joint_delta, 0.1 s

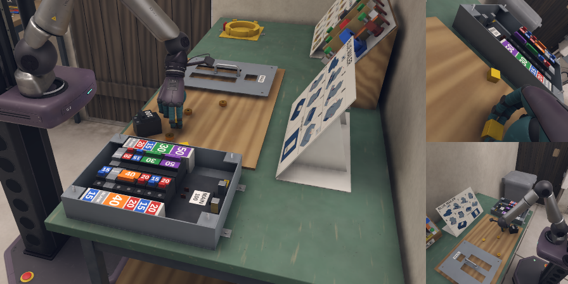R joints -16 34 9 108 -48 61 139, 470 59 34, 0 0 -100, 15 -99 0, 19, tips 15 28 124, 24 61 125, 6 63 125, -10 40 62, -21 40 56. Torso joints 670. Base. Camera 844 -919 672, -21 80 -56, 96 26 1

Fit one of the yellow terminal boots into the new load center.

R506452507493525538456485t503528490i497485495m499487494r500500498l500501498 B500500500
